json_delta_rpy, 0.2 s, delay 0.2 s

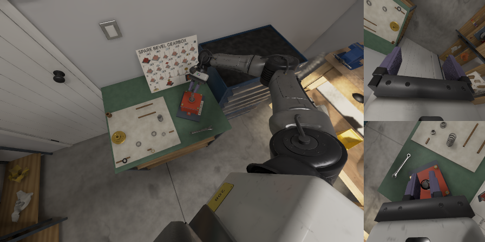R 463 -396 1037, -19 71 -67, 97 26 0, 23. L 486 395 1433, 0 0 -100, 0 100 0, 94. Base. Head -45 68. Camera 200 -40 1628, 26 -26 -93, -71 -71 0

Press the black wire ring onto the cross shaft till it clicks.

{"right": {"position": {"x": 0.3, "y": 0.4, "z": -10.2}, "grip": 0.14}}
